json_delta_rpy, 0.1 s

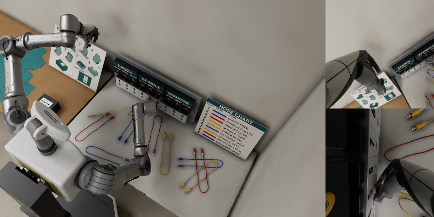R 747 -60 69, 59 69 -42, -8 -47 -88, 2, tips 17 33 122, 20 55 123, 7 49 67, -11 47 60. L 627 239 528, 0 0 -100, -100 0 0, 11, tips 16 -31 122, 18 -70 124, 7 -47 80, -10 -44 72. Base. Camera -208 -598 1715, 50 23 -84, 52 -85 8

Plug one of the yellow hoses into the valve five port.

{"right": {"grip": 0.00}, "left": {"grip": 0.10}}
